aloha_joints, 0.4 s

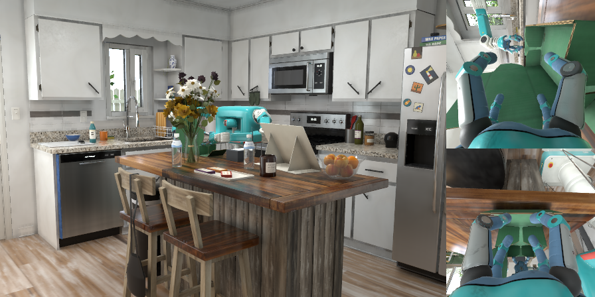R joints 77 73 -77 103 -66 63 85, 457 -240 1015, 0 43 -90, -71 64 31, 45, tips 0 -29 124, 29 0 123, 0 29 123, -29 0 123. L joints 44 55 -50 98 -30 44 138, 455 98 1050, 1 -99 -12, -69 8 -72, 98, tips 0 56 123, 56 0 123, 0 -55 123, -55 0 123. Torso joints 489. Base. Camera 2311 2411 1340, -65 -75 -12, -75 66 0
[0.776, 0.953, -0.874, 1.710, -0.528, 0.768, 2.412, 0.77, 0.000, 0.056, 0.123, 0.056, 0.000, 0.123, 0.000, -0.055, 0.123, -0.055, 0.000, 0.123, 1.347, 1.267, -1.351, 1.805, -1.147, 1.095, 1.489, 0.35, 0.000, -0.029, 0.124, 0.029, 0.000, 0.123, 0.000, 0.029, 0.123, -0.029, 0.000, 0.123, 0.489, 0.000, 0.000, 0.000]

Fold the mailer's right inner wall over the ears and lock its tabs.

[0.767, 0.947, -0.875, 1.703, -0.526, 0.772, 2.406, 0.79, 0.000, 0.058, 0.123, 0.055, 0.000, 0.124, 0.000, -0.055, 0.123, -0.061, 0.000, 0.123, 1.135, 1.326, -1.236, 1.708, -0.877, 1.025, 1.138, 0.35, 0.000, -0.030, 0.123, 0.029, 0.000, 0.122, 0.000, 0.029, 0.123, -0.029, 0.000, 0.122, 0.488, 0.000, 0.000, 0.000]
